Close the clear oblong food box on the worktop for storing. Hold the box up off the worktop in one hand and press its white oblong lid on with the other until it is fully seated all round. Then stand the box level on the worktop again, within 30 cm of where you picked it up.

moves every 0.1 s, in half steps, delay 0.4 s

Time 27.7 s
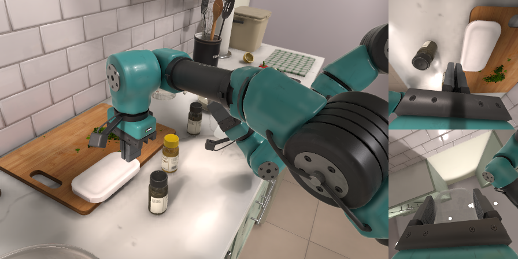C533 R526586424432429520472500404077 L480607383497600502422496563002

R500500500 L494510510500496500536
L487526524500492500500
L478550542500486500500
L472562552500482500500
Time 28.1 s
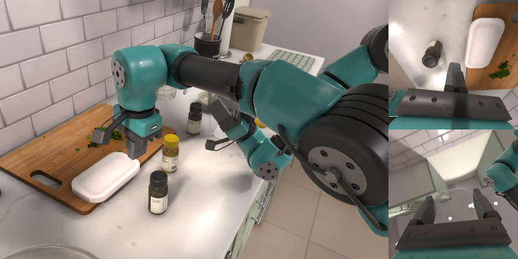C533 R526586424432429520472500404077 L482606382498600502424497565000

L474566551498482501500
L482554540499484503500
L489538528501490502500
L493522517501494502500
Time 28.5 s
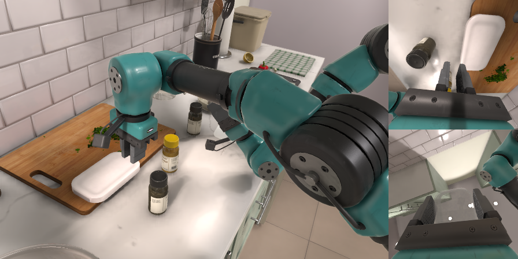C533 R526586424432429520472499404077 L477615390498600502418497557026

L496512506
hold
L500500500
hold
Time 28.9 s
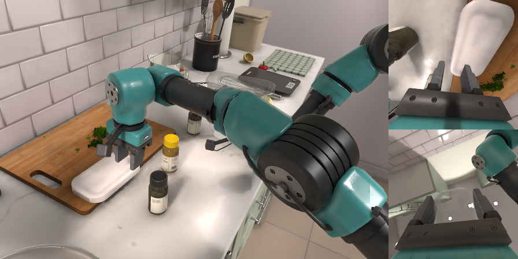C533 R526586424432429520472499404077 L474624396497600502414497551036

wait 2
L492502488
L485506474
L483516470
L485526474
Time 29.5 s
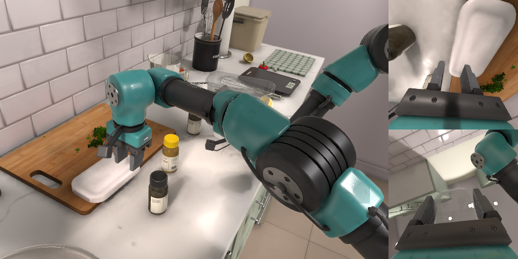C533 R526586424432429520472500404077 L474625397497600502414496550036

L488532481
L495532489
L497528495
L499520498
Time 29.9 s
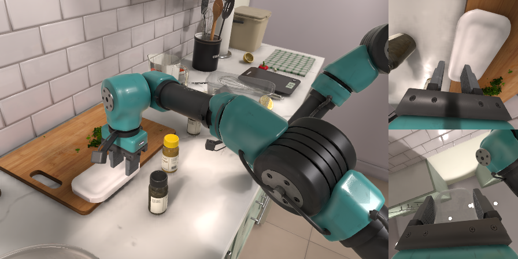C533 R526586424432429520472500404077 L472626392497600502414496550036

hold
hold
L500504500501498497491
hold
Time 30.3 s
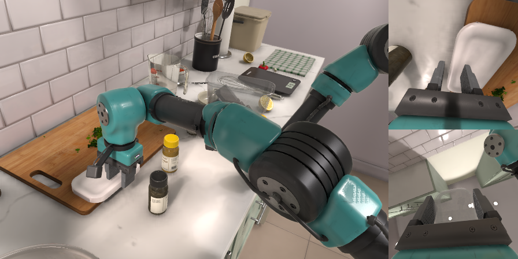C533 R526586424432429520472500404077 L470634390497600502414496550036

L500504500500500500491
L500504500500500500491
L500504500499500498491
L500504500499500498492
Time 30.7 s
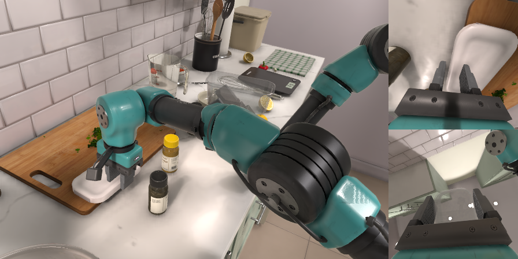C533 R526586424432429520472500404077 L470634390497600502413496549028

L501504502500500500494
L501504502500500500495
hold
L500504500500500500495
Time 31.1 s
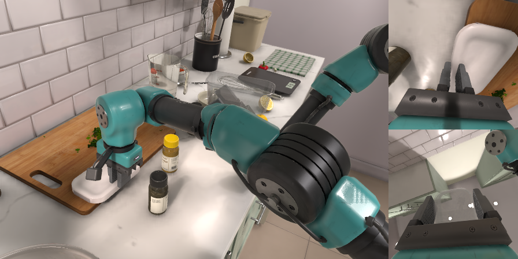C533 R526586424432429520472500404077 L470634390497600502413497550012

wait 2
L500492500
L500480500
L501468502
L500468500
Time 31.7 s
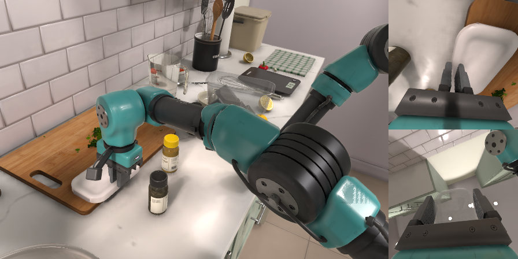C533 R526586424432429520472500404077 L470634390497600502413496549011

L500476500
hold
hold
hold
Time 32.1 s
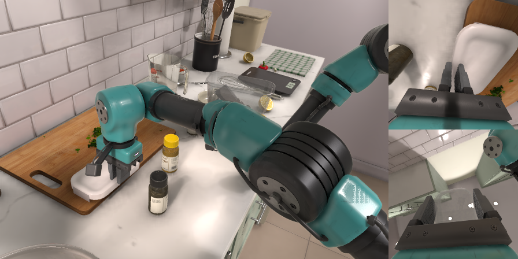C533 R526586424432429520472500404077 L470630390497600502413497549011

L500482500
L503460496500502500500
L513430485500506500500
L526410472500512500500
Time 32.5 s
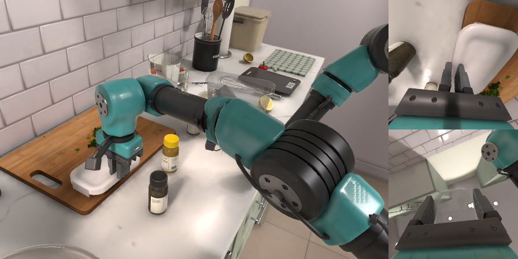C533 R526586424432429520472500404077 L470627390497600502413497549011

L545402456502522499500
L561414443501530497500
L577424440499538498500
L591430444499544498500
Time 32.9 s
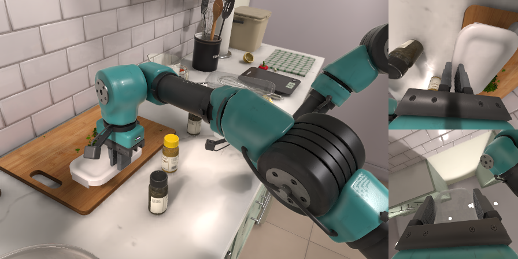C533 R526586424432429520472500404077 L473613386497600502416496554011

L597432457499548498500
L598430472499550498500
L598424496499556498500
L592418519499560498500
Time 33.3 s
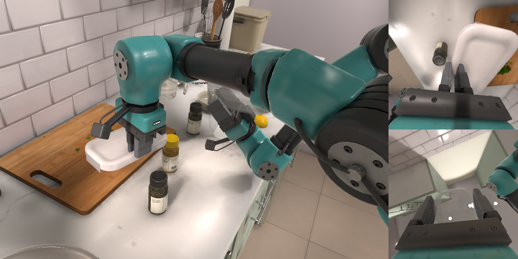C533 R526586424432429520472500404077 L486598376498600503430497572011

L578420546499558498500
L569420568499554498500
L559430584499550498500
L556440595500548500500
